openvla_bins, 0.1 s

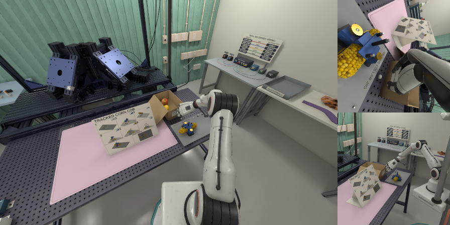R 124 18 1071, -15 21 97, -94 27 -21, 20, tips 21 38 177, 22 96 178, 9 62 105, -14 57 94, -30 56 84. Base. Camera 848, 0 -71 -71

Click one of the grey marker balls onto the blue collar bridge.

128 132 132 128 128 128 35 128 128 128 128 128 128 128 128 128 128 128 128 128 128 128 128 128 128
